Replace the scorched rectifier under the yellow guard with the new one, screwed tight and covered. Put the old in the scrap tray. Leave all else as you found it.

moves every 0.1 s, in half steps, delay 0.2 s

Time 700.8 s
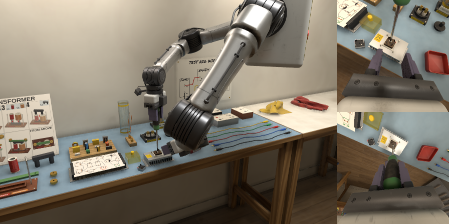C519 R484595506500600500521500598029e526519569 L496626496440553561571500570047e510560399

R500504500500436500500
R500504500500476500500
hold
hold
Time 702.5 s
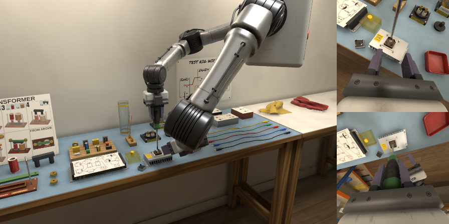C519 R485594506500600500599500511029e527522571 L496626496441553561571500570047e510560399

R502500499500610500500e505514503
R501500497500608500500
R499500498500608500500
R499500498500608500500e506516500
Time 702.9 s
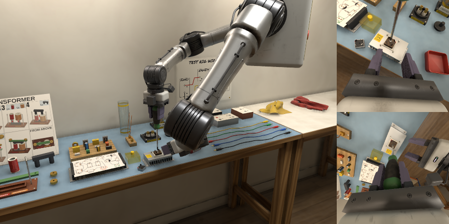C519 R485594505500600500576500435029e528525571 L496626496441553561571500570047e510560399

R499502498500600500500
R497506499500562500500
R503514501498516501500
R503510503498460501500
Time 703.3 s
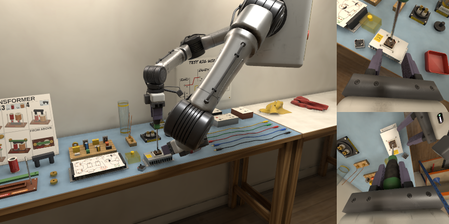C519 R485594505500600501512501401029e529529571 L496626496440553561571500570047e510560399

R500504500500414500500e493484498
R500504500500394500500
R500504500500390500500
R500504500500388500500e492480496
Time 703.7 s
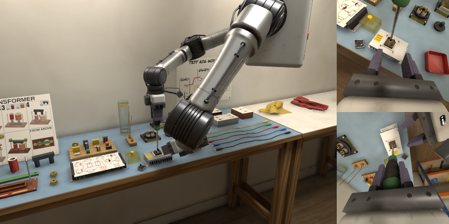C519 R485595505500600500547500412029e529527571 L496626496440553561571500570047e510560399

R500504500500388500500
R500504500500390500500
R499504503498390501500
R499504503498390501500e496484499
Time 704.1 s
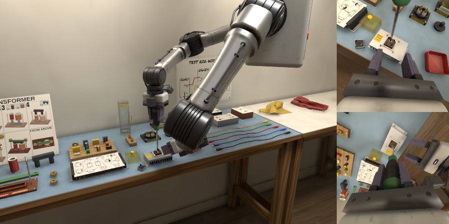C519 R485595506501600500597499474029e527523570 L496626496440553561571500570047e510560399

R503504501499388503500
R502504499501388502500
R498504501500390500500
R498504501500390500500e494486494
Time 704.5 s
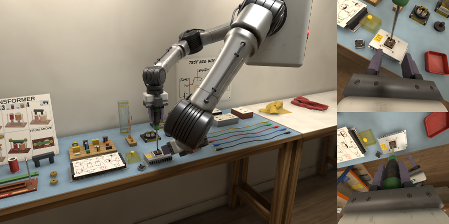C519 R485595506500600500585500553029e526520570 L496626496440553561571500570047e510560399

R498504501500390500500
R502504499501390502500
R502504499501388502500
R500504500500388500500
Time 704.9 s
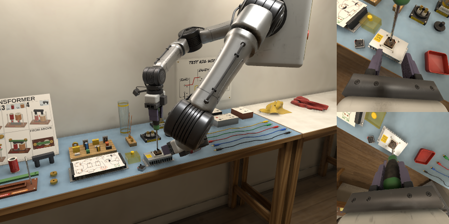C519 R484595506501600500521500598029e526518569 L496626496441553561571500570047e510560399

R500504500500398500500e496490495
R500504500500434500500
hold
hold
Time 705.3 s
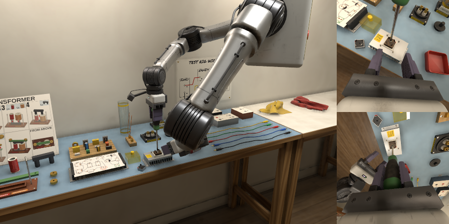C519 R484595506500600500448500585029e525516568 L496626496440553561571500570047e510560399

hold
R499480503
R494456508499498504500
R465444528501498515500
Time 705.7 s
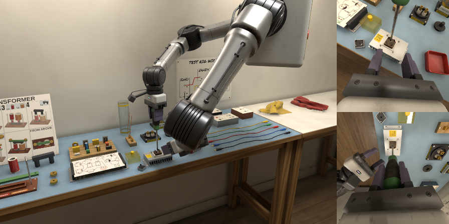C519 R484595506500600500444500583029e525516569 L496626496441553561571500570047e510560399

R439450552502500525500 L498500501497502499500
R426458562502502533500e507462540 L490496508492508496500
R417462569501500535500e509466541 L482492514487514494497
R416464572502500537500e511470539 L471490522482522489500
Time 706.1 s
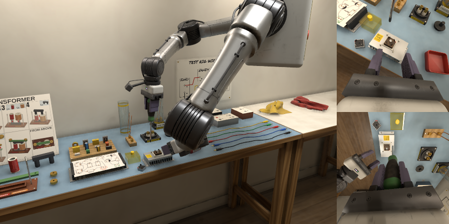C519 R475584513487599501444492583029e525507576 L496626496442554561572500569047e508559400

R417462576502500537500 L466490526479530486500
R418462571502500537500 L463488527480532485500
R421464568501500535500 L466488526482532485497
R436470555501500529500 L475490521486526488500
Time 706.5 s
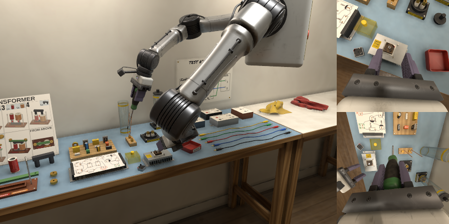C519 R457576529460592502449476583029e528503584 L490624501458566562584503555044e496549404

R454478540501500521500 L482492514491518492500
R480492521500500513500 L493498504
R496498506 L498500501497502499500
hold
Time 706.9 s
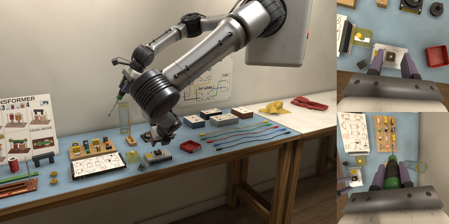C519 R445571540443582502455466582029e529502588 L485621505473574561592500540043e488541410

hold
L496516508
L493534517
L494542519
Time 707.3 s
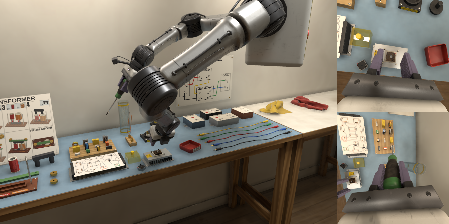C519 R445571540442582502455466582029e529502588 L484623506474575561592500540043e488542411

L495544510
L499534504
L501522502
L500510500
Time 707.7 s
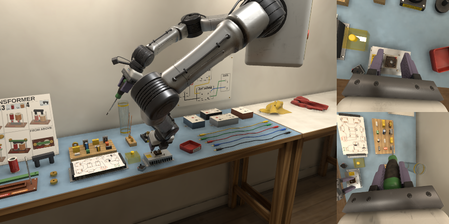C519 R445571540443582502455466582029e529502588 L483631508474575561592500540043e489547416

hold
hold
L500500500500500500460
L500500500500500500460
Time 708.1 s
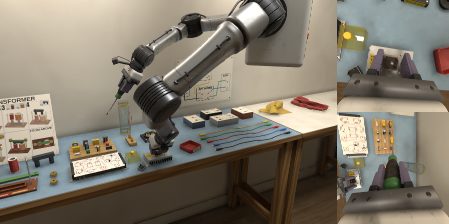C519 R445571540443582502455466582029e529502588 L483633509474575561592500540043e490548416

L500500500500500500460
hold
L500500500500500500462
hold
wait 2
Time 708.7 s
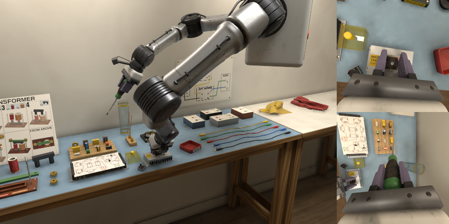C519 R445571540443582502455466582029e529502588 L483633509474575561592500540028e490548416

L500498500
L500492500
L500488500
L498492501
L498496501
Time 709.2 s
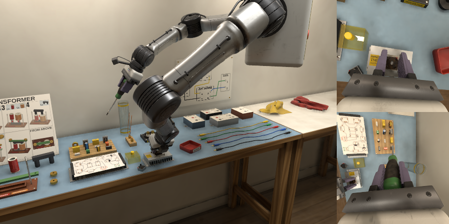C519 R445571540443582502455466582029e529502588 L483632509474575561592500540028e490547416

hold
hold
L501476502
L506456504500498500500
L532462521500492500500
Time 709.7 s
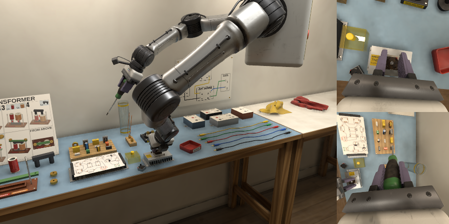C519 R445571540443582502455466582029e529502588 L484629509474575561592500540028e489546415

L564480540499486498500
L583492555499480498500
L584498557498478501500
L586500558500478500500
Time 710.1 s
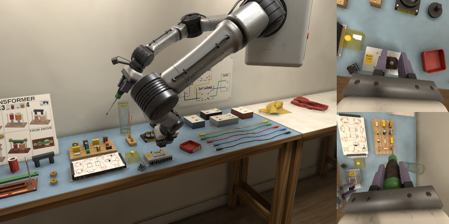C519 R445571540443582502455466582029e529502588 L492624515470575559589500546028e490550420

L588500557500480500500
L586502556501480502500
L580508552501480502500
L556522534500486500500
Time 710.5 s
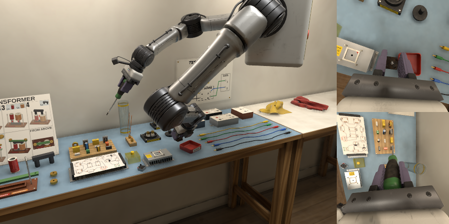C519 R445571540443582502455466582029e529502588 L513624528459575552579500561028e499564434

L526530517500494500500
L505522503
L500508500
hold
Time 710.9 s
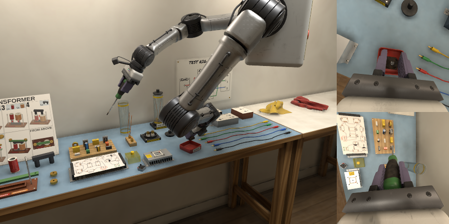C519 R445571540443582502455466582029e529502588 L521628533456575549575501567028e507570441

hold
hold
L499520498
L497540499500498500500
